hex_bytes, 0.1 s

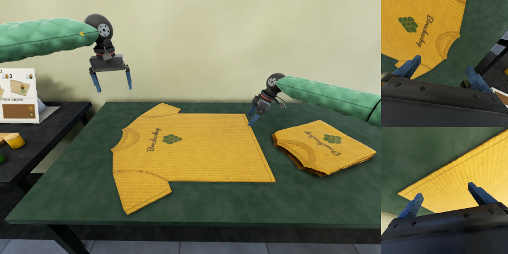R 311 491 750, -37 93 2, -27 -8 -96, 110. L -308 284 663, 0 100 0, -97 0 -24, 110. Base. Head 0 36. Camera 563, 0 59 81, 100 0 0

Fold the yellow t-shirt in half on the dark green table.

7D67D27FE80D8687AD000800800800800800800000800800800800800
